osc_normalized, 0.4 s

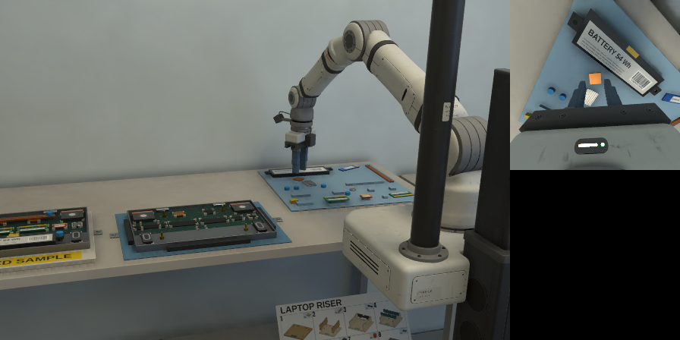R 732 91 866, 1 1 -100, 63 -78 0, 34. Base. Camera -994 756 1430, 91 -28 -30, -28 -96 1

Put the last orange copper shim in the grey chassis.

[0.007, 0.003, -0.132, 0.002, 0.007, 0.000, 0.38, 0.000, 0.000, 0.000]
